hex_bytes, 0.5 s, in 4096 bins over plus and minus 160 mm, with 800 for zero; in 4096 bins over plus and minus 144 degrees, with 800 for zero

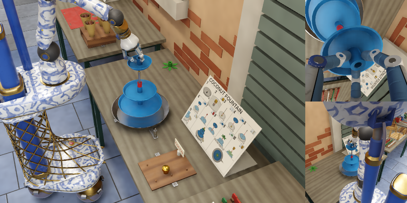R -72 942 1392, 38 92 7, 91 -38 16, 23, tips 0 -19 146, 16 9 145, -18 10 146. Base. Camera 2046, 0 66 75, 100 0 0

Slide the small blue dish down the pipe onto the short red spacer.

7C57708708067F9807F19800800800800800800800800800800800800
